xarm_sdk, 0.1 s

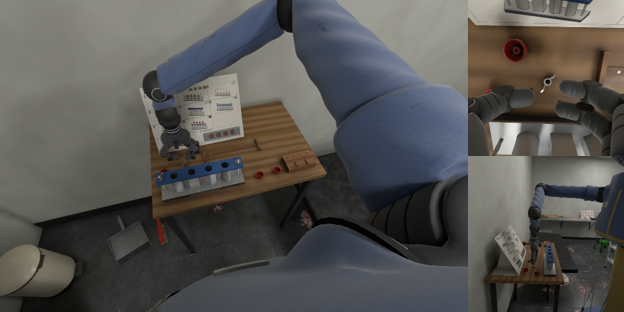R 696 -23 56, 1 0 -100, -17 -99 -1, 27, tips 0 -26 158, 15 25 159, -15 23 159. Head -22 53. Camera 126 -32 779, 55 -22 -81, -38 -92 0
arm.set_servo_cartesian([696.0, -22.9, 55.6, -179.7, -0.4, -9.6])
arm.set_gripper_position(153)
arm.move_thumb(0.0, -25.7, 158.0)
arm.move_index(15.2, 25.4, 159.4)
arm.move_middle(-15.2, 23.0, 159.2)
head.move(-22.4, 53.4)

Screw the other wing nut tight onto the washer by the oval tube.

arm.set_servo_cartesian([697.5, -25.2, 49.4, -179.6, -0.3, -21.6])
arm.set_gripper_position(152)
arm.move_thumb(0.0, -26.2, 158.3)
arm.move_index(15.2, 24.4, 160.2)
arm.move_middle(-15.2, 24.9, 160.5)
